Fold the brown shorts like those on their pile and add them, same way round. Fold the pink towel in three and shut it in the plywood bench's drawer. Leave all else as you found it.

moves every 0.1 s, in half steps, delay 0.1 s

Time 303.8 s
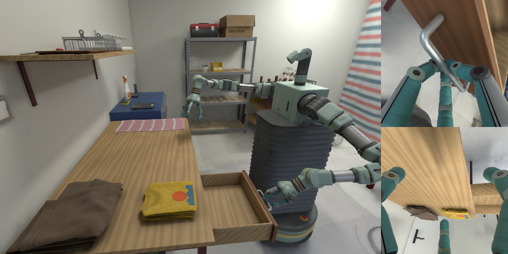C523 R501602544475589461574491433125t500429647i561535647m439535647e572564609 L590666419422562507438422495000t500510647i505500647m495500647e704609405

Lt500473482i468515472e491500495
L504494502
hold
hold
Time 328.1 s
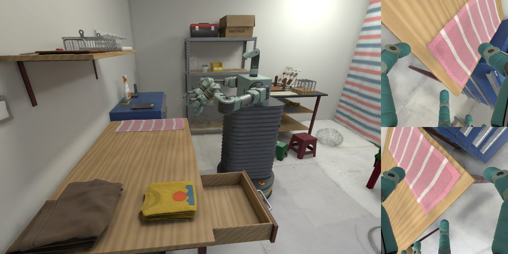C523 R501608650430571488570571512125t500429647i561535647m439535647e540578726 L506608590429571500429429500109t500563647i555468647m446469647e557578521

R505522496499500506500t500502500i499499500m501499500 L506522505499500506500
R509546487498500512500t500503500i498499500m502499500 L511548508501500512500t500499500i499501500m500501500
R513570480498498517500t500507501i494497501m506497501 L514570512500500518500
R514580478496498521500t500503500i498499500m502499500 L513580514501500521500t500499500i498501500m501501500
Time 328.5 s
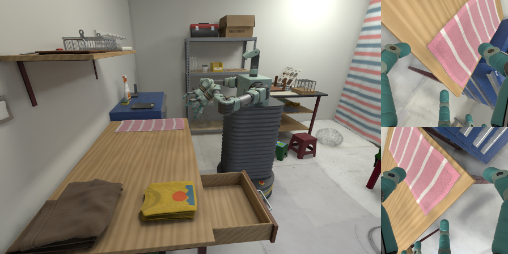C523 R502613649428568487567573512121t500432647i559534647m441534647e540583725 L507613591427568500432427500109t500562647i554469647m446469647e558583522

R513588480495498522500t500503501i494497501m506497501 L512586515500500522500t500495500i496502500m504502500
R515592481494498524500t500511501i484491501m516491501 L514592516500500525500t500498500i498501500m502500500
R514594482495500527500t500501500i501500500m499500500 L511594517501500528500t500496500i495503500m504502500
R514596482494500529500t500506500i492495500m508495500 L511596517500502530500t500492500i488507500m511506500
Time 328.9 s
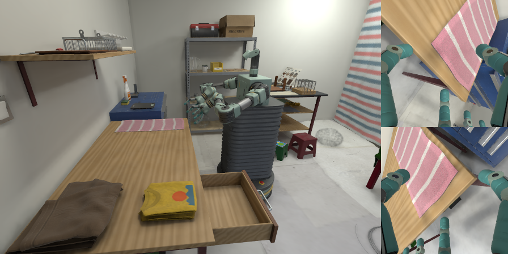C523 R503626646421559485558581511098t500441648i549528648m452528648e543599724 L508626593419559500441419500103t500559647i551470647m448470647e561599524

R511592483494500533500t500497498i504502498m496502498 L510594516499502531500t500499500i497502500m502501500
R509590487494498533500t500501499i497498499m503498499 L507590517500502534500t500502500i503498500m498499500
R507580490493498535500t500512499i485491498m515492498 L504580518499502536500
R506570492494496533500t500502500i500500499m500500499 L501570516500502534500
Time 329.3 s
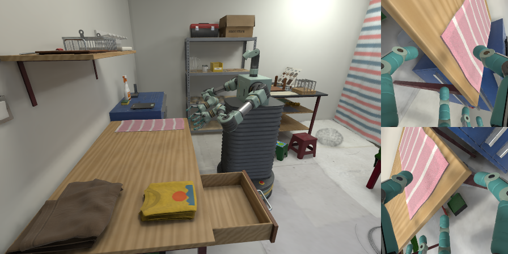C523 R504641643412545484544589508098t500441647i548528647m452528647e548613722 L509641595411545500455411500096t500557647i548472647m451472647e566613526

R500558496495496527500i505503500m495503500 L494558515499502527500
R489548494497498519500m491505500 L485548512501500521500
R469538495 L465538507
R449530494499500506500 L445530501
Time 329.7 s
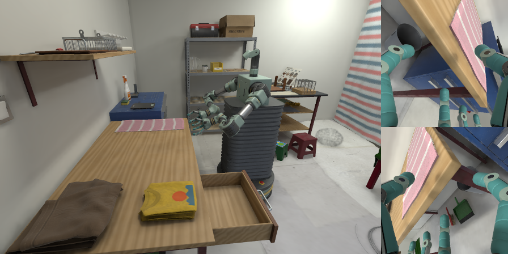C523 R503650643407532482532595506098t500442647i549528647m451528647e551618722 L507650598405532501468405500099t500558647i550471647m450471647e568619529

R434522493 L431522493
R427518493e472470481 L424516490e468466510
R427512493 L422512489
R430506495 L427506489
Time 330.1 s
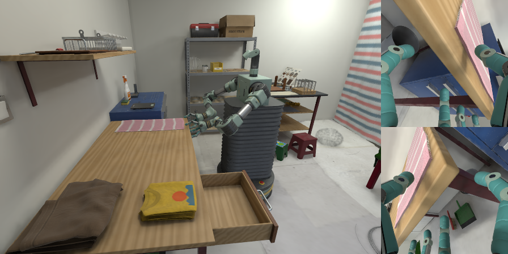C523 R493654641407531482530595506099t500442647i550529647m450529647e548615719 L497654597405531501469405500099t500558647i550471647m450471647e564615531

R450502496 L447502493
R471500499
hold
L498498499
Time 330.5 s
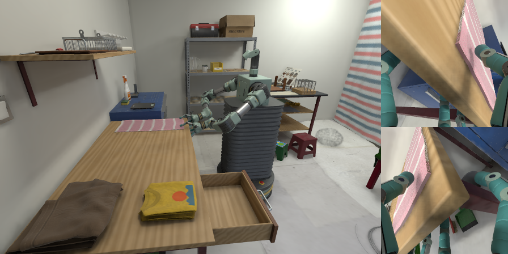C523 R485655641407531482530595506100t500442647i550529647m450529647e546613717 L488655596405531501469405500099t500558647i550471647m450471647e562613532

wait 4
R503496499
R504496497
hold
hold
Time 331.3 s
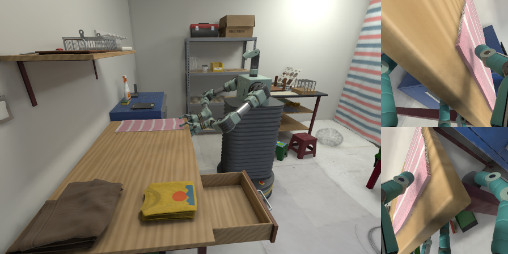C523 R485655641407531482530595506100t500442647i550529647m450529647e546613717 L488655596405531501469405500099t500558647i550471647m450471647e562613532

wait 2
R502500501
hold
L502500501
R502500501
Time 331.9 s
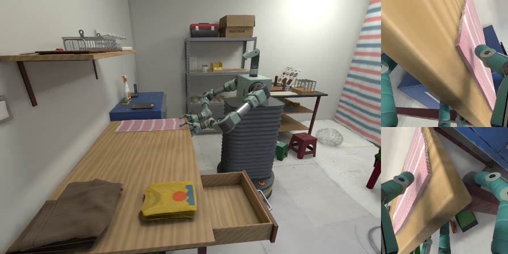C523 R485655641407531482530595506100t500442647i550529647m450529647e546613717 L488655596405531501469405500099t500558647i550471647m450471647e562613532

hold
R501500498
R501500498 L503498499
L503500499
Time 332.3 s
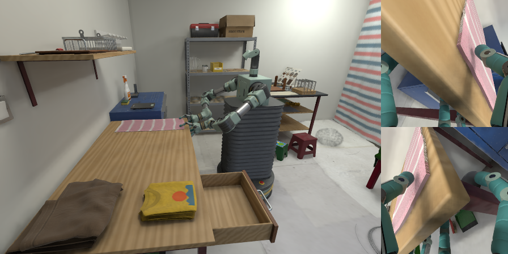C523 R485656641407531482530595506100t500442647i550529647m450529647e546613717 L488655596405531501469405500099t500558647i550471647m450471647e562613532

R504500502
R506500501 L506500501
R510500503 L509498500
R512500502 L512498502
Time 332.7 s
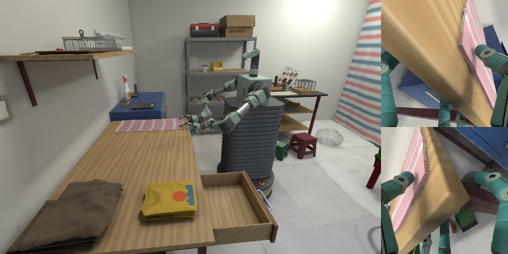C523 R485656640407531482530595506100t500442647i550529647m450529647e546614717 L488656596405531501469405500099t500558647i550471647m450471647e562613532

R515500501 L517498502
R520498501 L521498502
R524498501 L526498502
R526500502 L529498501
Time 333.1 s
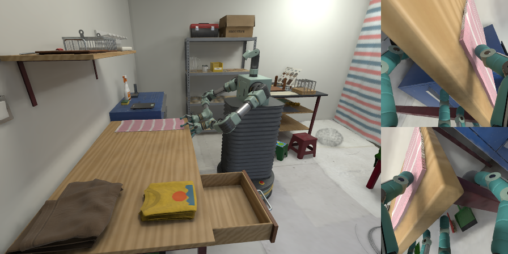C523 R487656641407531482530595506100t500442647i550529647m450529647e547615718 L491656596405531501469405500099t500558647i550471647m450471647e563615531

R530500502 L530500502
R532500503 L534500504
R532500503t500501500 L534500504
R532500503 L535498502
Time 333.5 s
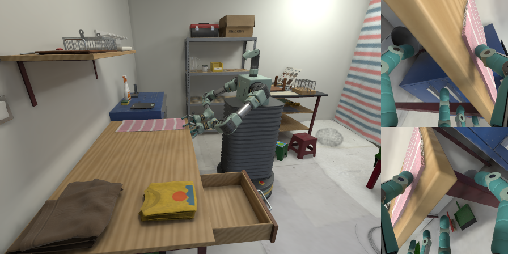C523 R492657641407531482530595506100t500441647i550529647m450529647e549617719 L495656596405531501469405500099t500558647i550471647m450471647e565617530

R530500502t500502500 L534498504
R529500501 L530498502
R526500502 L526500502
R521500502t500503500 L522500500
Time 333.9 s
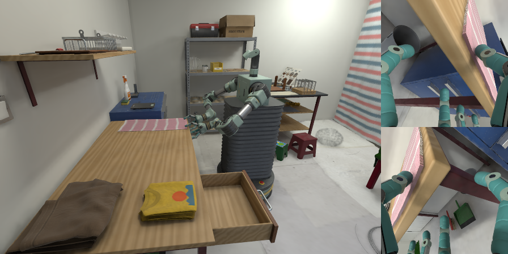C523 R496657641407531482530595506101t500440646i550529647m450529647e550619719 L500656597405531501469405500099t500558647i550471647m450471647e567619530

R519500503 L520500501
R515500501t500504500 L515498501
L512498502
Rt500505500
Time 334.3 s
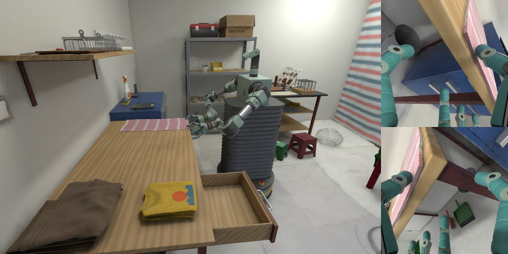C523 R499657642407531482530595506101t500440646i550529647m450529647e552620720 L503657597405531501469405500100t500559647i550471647m450471647e568620530

hold
Rt500506500
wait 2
R502492501t500506501 L498492499t500499499m499500499
R497486501 L495488497500502500500
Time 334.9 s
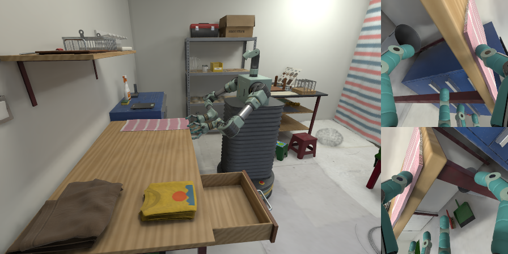C523 R499657642407531482530595506100t500441646i550529647m450529647e552620720 L503657597405531501469405500100t500559647i550471647m450471647e569620530

R491484500t500507501 L486486497
R484486501t500505500 L479488496
R478490500 L471492496t500500501
R471494499t500501500 L466494496
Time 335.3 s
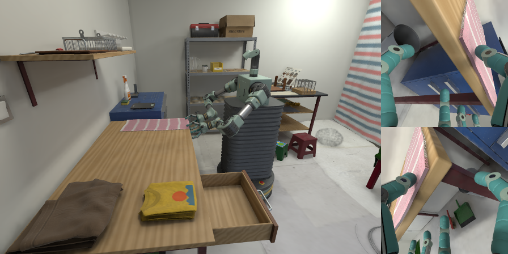C523 R497655642407531482530595506097t500446647i550529647m450529647e551619720 L500655596405531502469405500100t500558646i550471647m449471646e567618529

R474498498t500499500 L468498497
R479502498t500498500 L474502498
R488510498t500498499 L483510498
R492516498t500498499 L491516500
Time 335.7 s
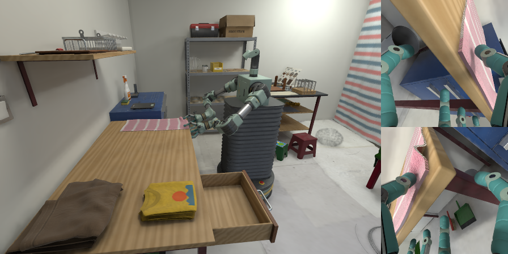C523 R493656641407531482530595506098t500444647i550529647m450529647e549617719 L496656596405531502469405500100t500558647i550471647m449471646e566617530

R496514498t500498500 L497514501
hold
Lt500499500
R500502500499500497500
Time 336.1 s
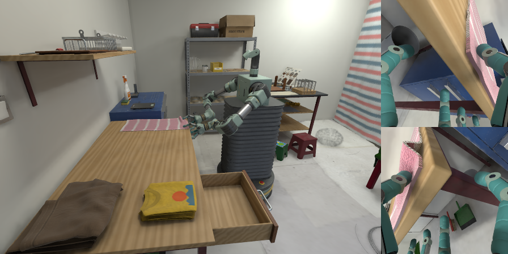C523 R492658641406530482530595506102t500439646i550529647m450529647e550618719 L495658596405530502470405500102t500561647i550471647m449471646e566617530

Rt500504500 Lt500497500
Rt500505500 Lt500496500
R502500501t500506500
R504500500t500507500 L504500500t500495500
R508500502 L508500502
R512500502t500508501 L512500502t500494500
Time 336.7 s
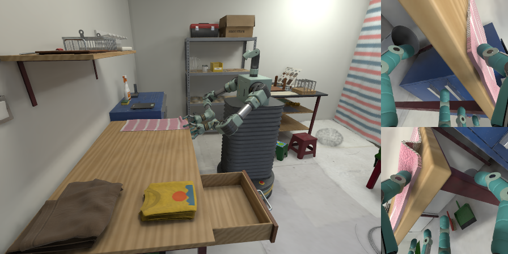C523 R492658641407531481530595506101t500439646i550529647m450529647e550618719 L495658596405530502470405500102t500561646i550471647m449471646e566617530

R515502501 L515500501
R517502502t500509501 L520500501t500493500
R520502501 L521500502
R521502502t500509500 L524500501t500493500
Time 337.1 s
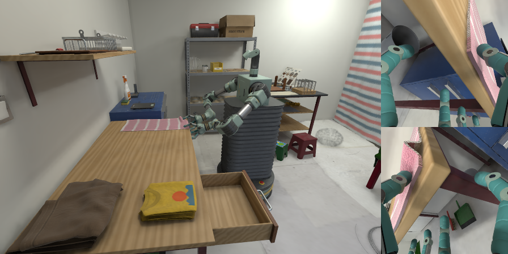C523 R494657641407531482530595505101t500440647i550529647m450529647e550619719 L497657596405530502470405500101t500560646i550471647m449471646e567618530

R521502502t500509500 L524500501t500493500
R521502502 L524502501t500492500e503502499
R521504502t500510500 L522502500e503502499
R520504501 L521502502t500492501
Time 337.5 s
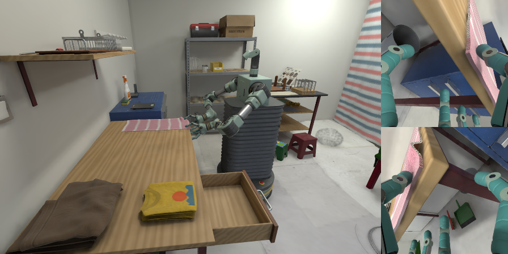C523 R497657642407531481530595505100t500441647i550529647m450529647e551620720 L500657597405530502470405500101t500559646i550471647m449471646e568619529

R519504503 L520502501
R517504502 L520502501
R517504502t500510500 L518502500
hold
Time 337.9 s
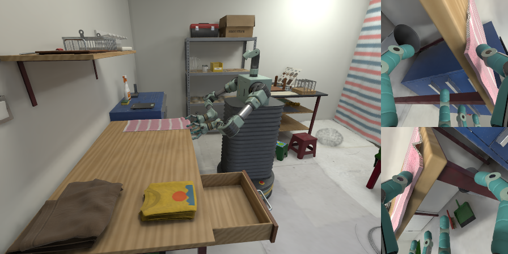C523 R499657642407530481530595505100t500441647i550529647m450529647e552621720 L503657597405530502470405500101t500559647i550471647m449471646e569620529

Rt500511500 Lt500492500
Lt500491500
hold
hold
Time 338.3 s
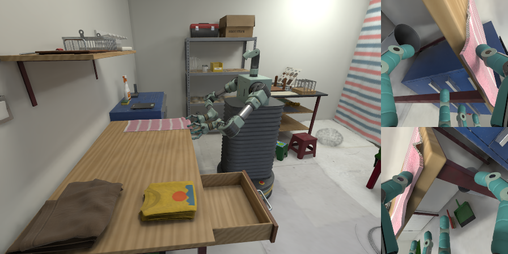C523 R499657642407530481530595505100t500441647i550529647m450529647e552621720 L504657597405530502470405500100t500559647i550471647m449471646e569620529

hold
R505502503t500511499 L504500500t500494500i497502500m504502501
R505498503 L504498500t500489500i489507500m512507500
R505496503 L504496500t500499500i496502500m504502500
R504496500e492490498 L504494500t500490499i492504499m508504499
R504494500t500509500e493490501 L504492500t500498500i498501500m503501500
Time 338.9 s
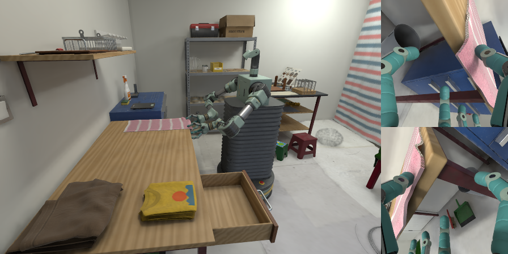C523 R500656642407531481530595505098t500444646i550529647m450529647e552621721 L504657597405531502469405500090t500558647i543475647m457475647e569620529

R504494500 L504490502t500488499i487508498m514508498
R504492500t500506500 L502490501t500497500i498502500m502501500
R504492500t500505500 L502490501t500487499i488507498m512507498
R502492501t500503500 L503490499t500496500i497501500m502502500
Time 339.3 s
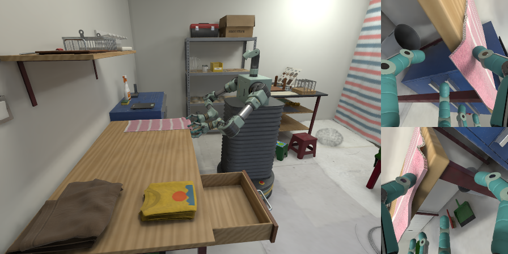C523 R500656642407531481531595506096t500447646i550529647m450529647e552620721 L504656597405531502469405500074t500554646i535480646m465480646e569620529

R502492501 L503488499t500488499i487507497m513508497
R502490501t500500501 L503490499498500499500t500497500i498501501m501501501
L502488501t500488499i490506498m510506498
R502490501t500499501 L502488501t500496500i507496502m493496502
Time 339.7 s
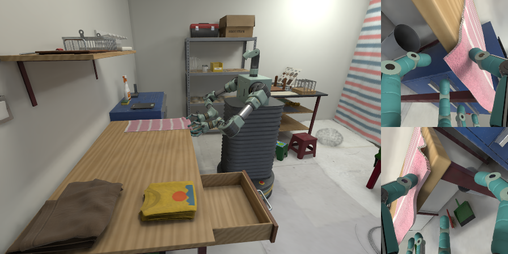C523 R500655642407531481531595506096t500448647i550529647m450529647e552619721 L504654597405531502469405501058t500548646i527484645m473485645e569619528

R503490499t500497500i499500500m501499500 L502488501t500496500i505497501m495497501
R503490499t500496499 L502488501t500493499i494504499m506503499
R503490499t500498499i501500500 L500486500t500497500i499500501m501500501
Rt500499500i499499500 L500486500t500490500i501500501
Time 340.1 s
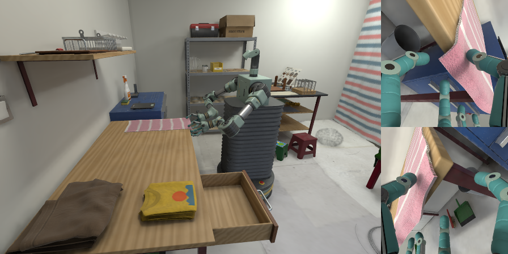C523 R500654642407531481531595506097t500444647i549529647m451528647e551619721 L504653597405531501469405501052t500542646i525485645m474485645e568619528

R503492499i501500500 L500486500t500495500i497502500m503502500
R504492500t500504500i495497500m505497500 L499486502t500487497i484509494m515509494
Rt500501500i498499500m501499500 L499486502t500494500i497502500m503502500
R504494502t500503500i495497500m505497500 L500486500t500498500i500500501m500500501
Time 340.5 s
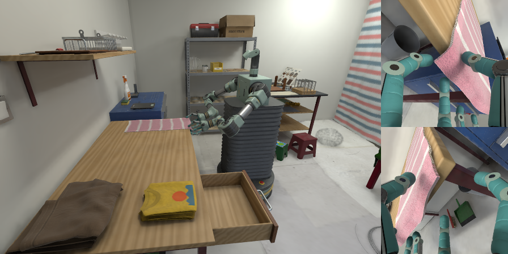C523 R500653642407531481531595506093t500446647i548527647m453527647e551619721 L503651597405531501469405501034t500534645i518490644m482489644e568618528

R502494501t500499500i501500500m499501500 L502488501t500493499i495503499m505503499
R502494501 L500486500t500498500i501499501m499499501
R503494499 L500486500t500493501i500500502m500500502
R503494499 L500486500t500498500i497501500m502501500
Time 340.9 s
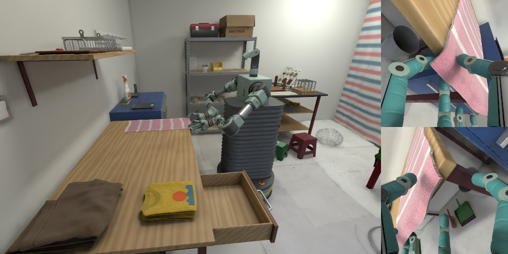C523 R500652642407531482531595506093t500446647i547527647m453527647e551619721 L503650597405531502469405501032t500530646i518489645m482489645e568617528

R504494500i500500499 L502486501t500487495i483510491m517510491
Ri499500500 L502484501t500478490i471517481m528516482
L502482501t500478489i472519479m525515482
L502486501t500484493i481512487m516509490
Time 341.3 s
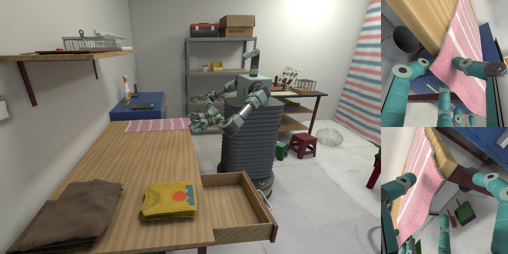C523 R501652642407531482531595506093t500445647i547527647m453527647e552619721 L503647597405531501469405501002t500517642i506497640m495500638e567617528

R503494499i499500500m501499500 L502490501t500485493
Rt500504500i495497500m506497500 L502490501m517507490
Rt500500499i500500499m501500500 L502488501t500483492i480510486m518507489
Rt500501500i501500500 L502488501t500483491m519508488
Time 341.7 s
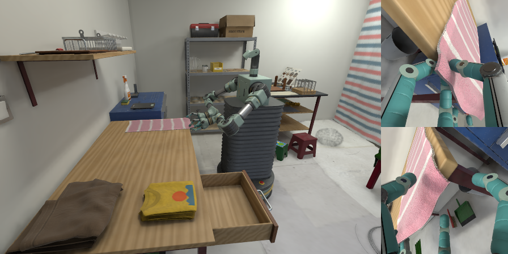C523 R501652642407531482531595506088t500447647i545526647m455526647e552619721 L503646597405531501469405501001t500516643i505499641m495500639e567616528

Ri502501500m498501500 L502486501t500482490i479510484
R504496502 L502488501i478511484
L500488500t500481489i478511483m520509486
hold
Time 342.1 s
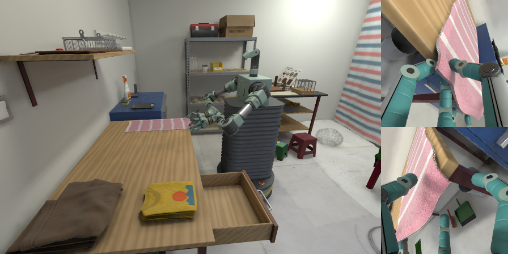C523 R501651642407531481531595506090t500447647i546526647m454527647e552619721 L503645597405531502469405501001t500516644i505499642m496500640e567616528

hold
L503496499
hold
hold
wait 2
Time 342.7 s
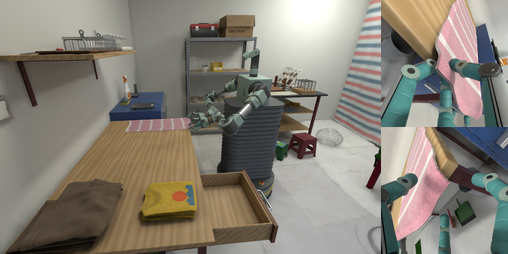C523 R501651642407531482531595506090t500447647i546526647m454527647e552619721 L503644597405531501469405501001t500516644i505499642m496500640e567616527

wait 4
R498496499t500502500i497498500m503498500
R498494499t500509499i488494499m511493499
R496492498t500505500i496498500m504497500
R496492498t500509499i490494499m510494499
R496492498t500502500i500500501m500500501
